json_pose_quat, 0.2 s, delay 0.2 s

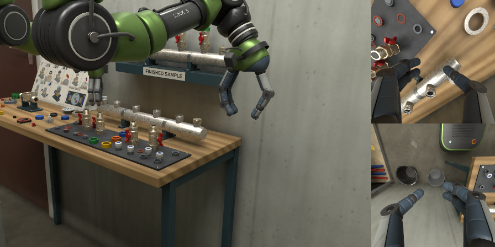R 376 -335 196, 0 0 -100, -8 100 0, 37, tips 0 -28 146, 12 27 147, -12 27 147. L 531 361 87, 0 0 -100, 78 62 0, 45, tips 0 29 145, 12 -33 146, -12 -33 147. Base. Camera -299 -687 375, 77 58 -28, 61 -79 3
{"right": {"position": [0.376, -0.335, 0.196], "rotation": [0.001, 0.042, -0.999, -0.002], "gripper": 0.037, "thumb": [0.000, -0.028, 0.146], "index": [0.012, 0.027, 0.147], "middle": [-0.012, 0.027, 0.147]}, "left": {"position": [0.531, 0.361, 0.087], "rotation": [0.001, 0.433, 0.901, 0.002], "gripper": 0.045, "thumb": [0.000, 0.029, 0.145], "index": [0.012, -0.033, 0.146], "middle": [-0.012, -0.033, 0.147]}, "base": [0.000, 0.000, 0.000]}

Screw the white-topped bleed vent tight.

{"right": {"position": [0.378, -0.333, 0.196], "rotation": [0.002, 0.042, -0.999, -0.002], "index": [0.012, 0.026, 0.147], "middle": [-0.012, 0.026, 0.147]}, "left": {"position": [0.563, 0.367, 0.085], "rotation": [-0.002, 0.406, 0.914, -0.002], "gripper": 0.051, "thumb": [0.000, 0.036, 0.145], "index": [0.012, -0.032, 0.146]}, "base": [0.000, 0.001, 0.001]}
